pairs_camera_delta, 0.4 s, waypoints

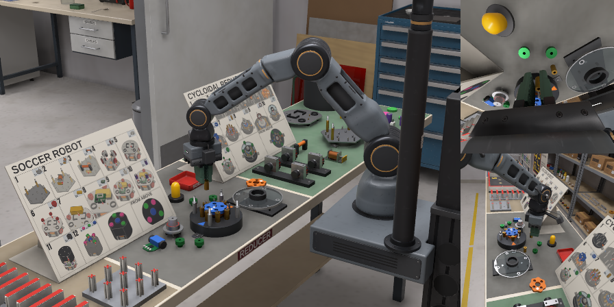R -75 66 2001, 2 93 37, 88 -20 44, 12. Base. Camera 899, -2 -93 -37

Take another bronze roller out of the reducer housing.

position x=-20 y=+26 z=+76 rotation rx=-0.2 ry=-2.3 rz=-1.0 grip=-3 | base forward=+0 left=+0 turn_left=+0.0
